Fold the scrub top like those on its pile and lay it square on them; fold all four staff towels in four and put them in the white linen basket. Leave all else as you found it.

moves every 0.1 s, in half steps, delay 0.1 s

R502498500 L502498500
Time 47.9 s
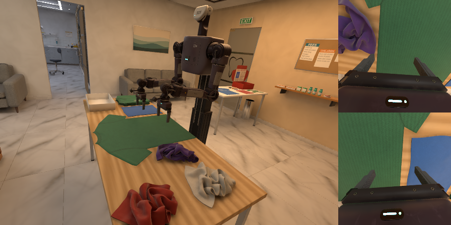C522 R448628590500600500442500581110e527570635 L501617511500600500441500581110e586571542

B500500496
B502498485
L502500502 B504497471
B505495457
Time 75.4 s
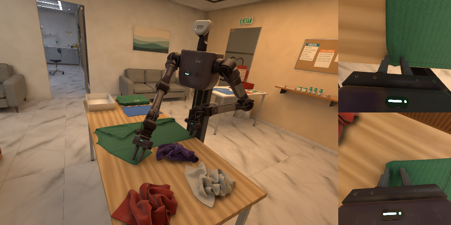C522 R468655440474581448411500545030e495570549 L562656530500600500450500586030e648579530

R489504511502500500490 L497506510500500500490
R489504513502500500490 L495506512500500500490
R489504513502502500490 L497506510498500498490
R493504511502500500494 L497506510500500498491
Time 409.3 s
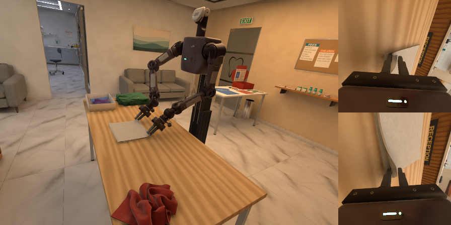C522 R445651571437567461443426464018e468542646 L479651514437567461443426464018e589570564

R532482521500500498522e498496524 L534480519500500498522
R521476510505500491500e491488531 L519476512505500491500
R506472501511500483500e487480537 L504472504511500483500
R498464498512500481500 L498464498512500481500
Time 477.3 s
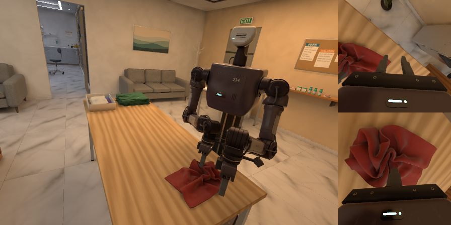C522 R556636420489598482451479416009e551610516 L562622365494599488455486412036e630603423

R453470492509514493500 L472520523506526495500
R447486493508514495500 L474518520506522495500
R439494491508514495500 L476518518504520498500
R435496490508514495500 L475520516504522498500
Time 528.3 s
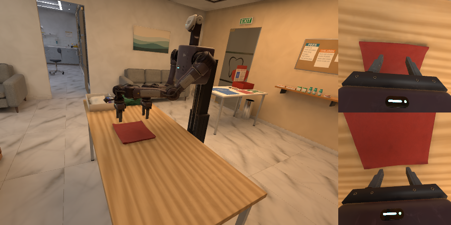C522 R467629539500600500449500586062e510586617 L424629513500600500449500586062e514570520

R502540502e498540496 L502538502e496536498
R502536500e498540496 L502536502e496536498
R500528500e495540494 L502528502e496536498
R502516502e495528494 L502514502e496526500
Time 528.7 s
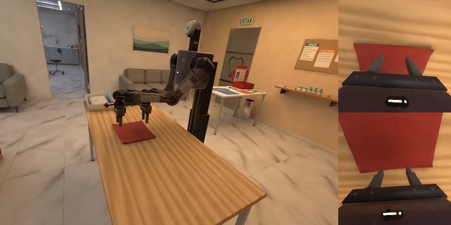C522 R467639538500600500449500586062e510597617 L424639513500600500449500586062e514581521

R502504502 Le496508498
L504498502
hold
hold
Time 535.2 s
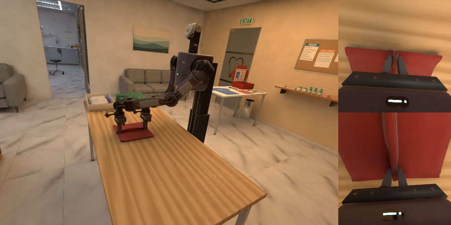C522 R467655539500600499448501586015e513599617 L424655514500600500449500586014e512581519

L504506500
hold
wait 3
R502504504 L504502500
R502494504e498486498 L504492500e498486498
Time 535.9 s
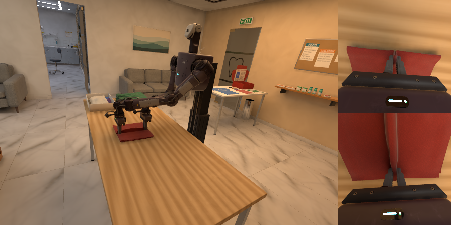C522 R467655539500600499448501586011e513599617 L424655514500600500449500586008e512581519

R502478502e498470498 L502478500e498468498
R502462502e498460498 L502460502e498458500
R502448504e496458498 L502444504e500458500
R502448502e498458496 L504448504e498458500
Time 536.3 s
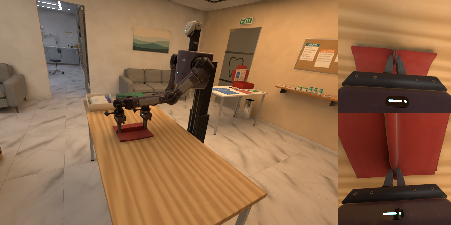C522 R467650539501600500448501586009e513594617 L424650514500600500449500586008e513576519

R502456502e498458496 L504456500e496456498
R502462502e498458496 L502462500e494454499
R502462500e498458496 L502460500e494454499
R502458500e498458496 L502458502e496454498
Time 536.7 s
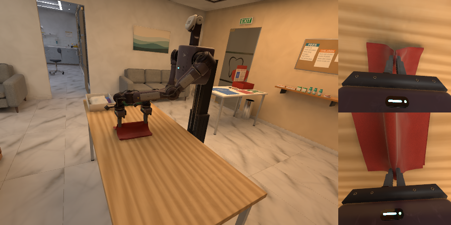C522 R468639539501600500448501586009e513583617 L424639514500600500449500586008e513566520

R502460502e498458496 L502460502e494454497
R502460502e498460496 L502458502e494454499
R502462502e498460496 L502460500e496456498
R500464502e498460496 L502464502e494456499
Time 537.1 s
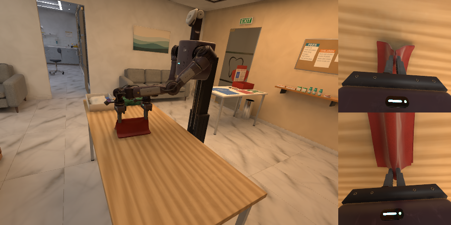C522 R468632539501600499448501586009e513577617 L424632514500600500449500586008e513559520

R500472502e499460494 L502472502e492454497
Re499472494 L502484502e492466497
hold
hold
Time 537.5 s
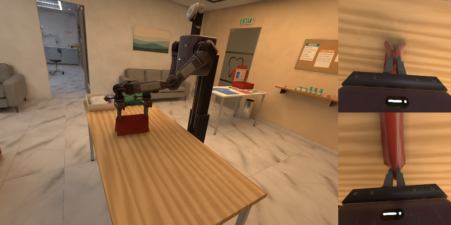C522 R467626539501600500448501586009e513569617 L424626514500600500449500586008e513551519

R502496500
hold
hold
R502498502
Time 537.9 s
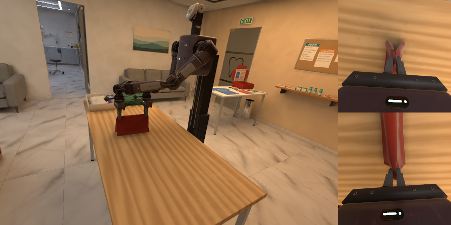C522 R467626539501600500448501586009e513569617 L424626514500600500449500586008e513551519

hold
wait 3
R495484510500492502500 L506482495500490502500
R488474519500484502500 L509470489500482502500
R482480524502478502500 L509478489500476500500
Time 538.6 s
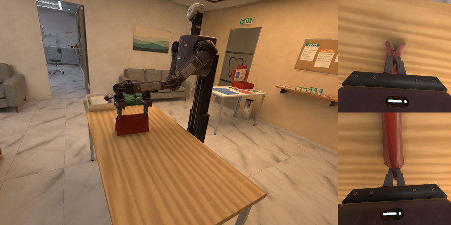C522 R466623541500600499443500582009e513570619 L425623513499600500443500582008e515553520

R478492526502474502500 L507492493502472500500
R474498528502472502500 L505498493502472502500
R473500531502470502500 L505498491502472502500
R468498529504468504500 L509498491502468504500
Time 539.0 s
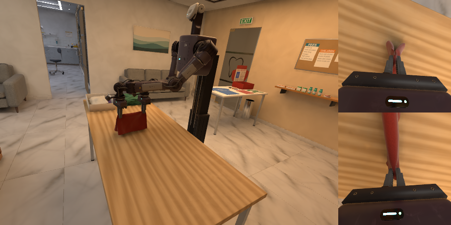C522 R460622547499600501428498569008e512570621 L426622511498600501428498569008e516554520

R464498527505466506500 L511498491503464506500
R462498523505466506500 L509498489503464506500
R458498522505466506500 L509498489505466506500
R458498520503468508500 L507496493505468508500
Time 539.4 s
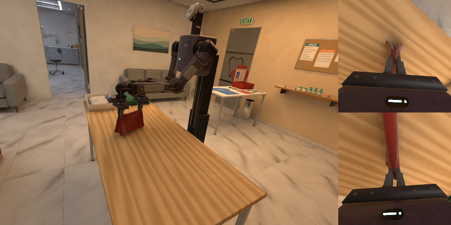C522 R451622552494600503413493549008e509570623 L427622508494600503413493548008e520557522

R459496516503470510500 L506496495503470510500
R461494512503472510500 L504494496503472510500
R459494512503472510500 L503494494503472510500
R459494510503472510500 L504492496503472510500
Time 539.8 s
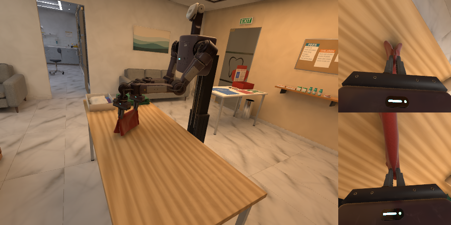C522 R443622554488599503406487531008e505569625 L428622507487599503406487531008e523560523

R457490508503472510500 L502492498503472510500
R454488506503474510500 L500490500503472510500
R454488506501474512500 L496486500501472510500
R454484506499474512500 L496484502501472510500
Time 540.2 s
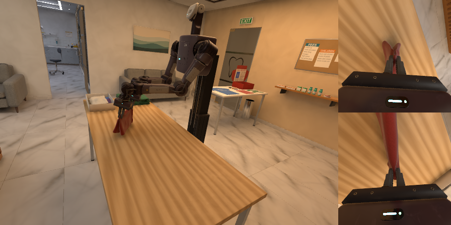C522 R432620556479598502403479509008e499568626 L428620506479598501403479508008e528562526

R452480504499472512500 L494480503501474512500
R448476503501472512500 L492476505499474512500e510504495
R444474501501474512500 L490474505499472512500
R434466498499474512500 L486468503499472514500
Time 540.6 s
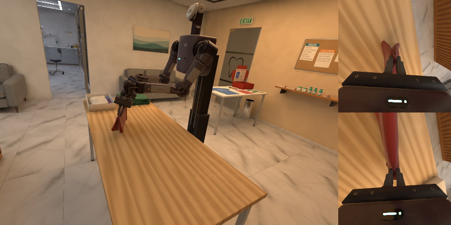C522 R420615557471596497405471489008e494566627 L425615507471596496405471489008e530564526

R427460496497470514500 L480462506499472514500
R427454494497470514500 L476456506497470512500
R429450494497470514500 L474450506497470512500
R435450494497476510500 L476450506497474512500
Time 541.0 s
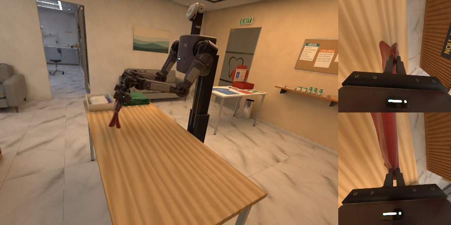C522 R403606555464592488413462470008e486562626 L420606508464592488413462470008e529563525

R445454493497482508500 L480454504497480508500
R453454492497484508500 L480456504497482506500
R455454494497484506500 L482456504497484506500
R461456493497482506500 L484456503497484506500
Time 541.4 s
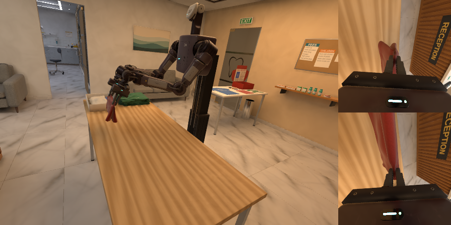C522 R393598554461590482418457461008e481559623 L415598510462590481419457460008e525561523

R469460493499484506500 L484460503499484506500
R484474497498490504500 L492474503
L500490502500496502500
R504496500
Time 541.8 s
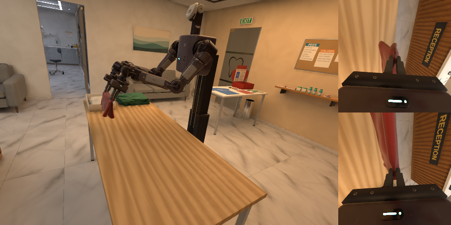C522 R387591553461589476423455454008e476556620 L412591510461589477423455454008e521558520

hold
hold
hold
R504498498
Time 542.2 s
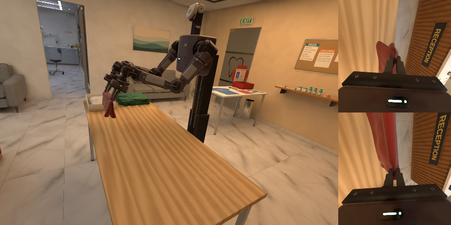C522 R387591553461589476423454455008e476556620 L412591510461589477424454454008e521558520

L504496498
L504496498
hold
hold
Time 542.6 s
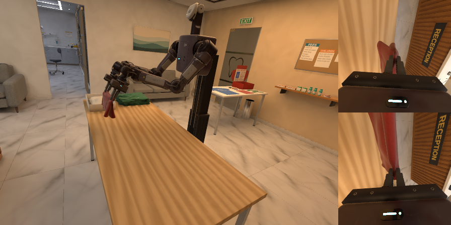C522 R387591553461589476423454455008e477556620 L413591510461589477424454454008e521558520

hold
hold
hold
hold
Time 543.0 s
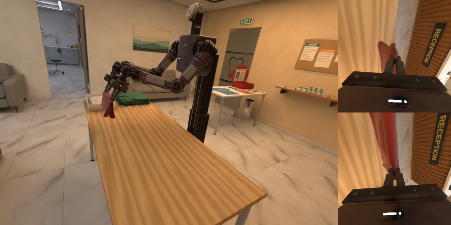C522 R387591553461589476423454455008e477556620 L412591510461589477424454454008e521558520

hold
hold
hold
hold
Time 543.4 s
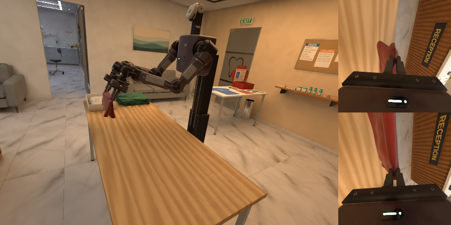C522 R387591553461589476423454455008e477556620 L412591510461589477424454454008e521558520

hold
hold
hold
hold
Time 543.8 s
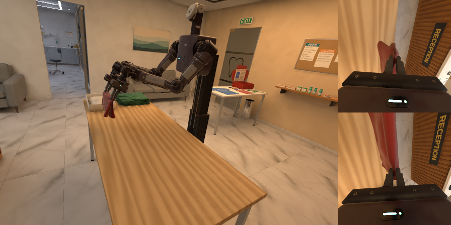C522 R387591553461589476423454455008e477556620 L412591510461589477424454454008e521558520

hold
hold
B500499500
B501494500
B502488500
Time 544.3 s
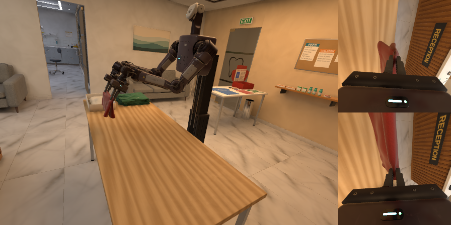C522 R387591553461589476423454455008e476556620 L412591510461589477424454454008e521558520

B503480500
B505473500
B506467500
B507462500
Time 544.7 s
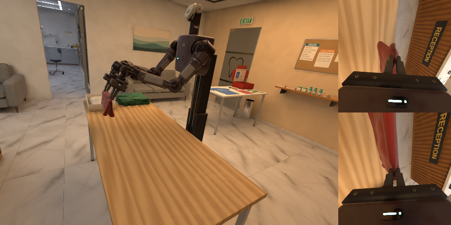C522 R382591561461589477424454454008e470556630 L408591518461589477424454454008e514558531

B507456500
B508452500
B509448500
B510445499
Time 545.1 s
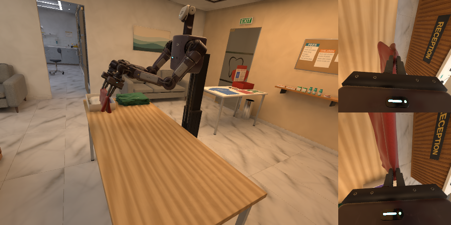C522 R373591575461589477424454454008e462556643 L398591533461589477424455454008e507558543

B510441500
B511439500
B511438500
B511438499
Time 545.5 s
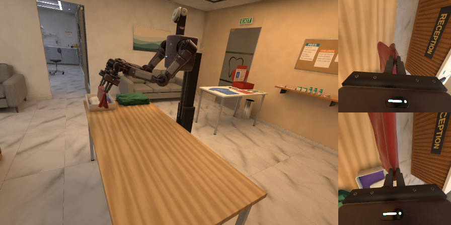C522 R357591601461589477423454455008e445556671 L383591558461589477424454454008e489558571

B510439500
B510440500
B510441500
B510444500
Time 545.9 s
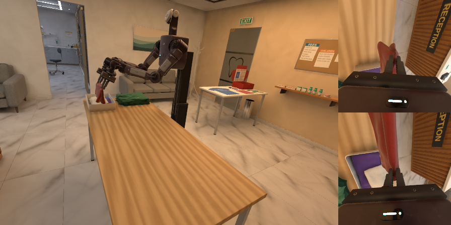C522 R343591624461589476423454455008e431556694 L368591582461589477424454454008e475558594

B509448500
B508451500
B508456500
B507462500
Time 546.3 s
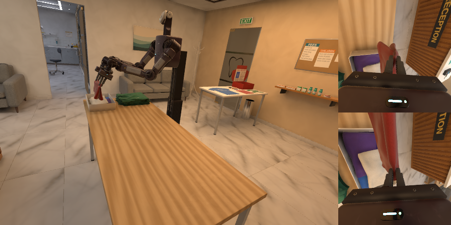C522 R332591642461589476423454455008e421556709 L357591599461589477424455454008e466558609

B506468499
B504473500
B503480500
B502487500
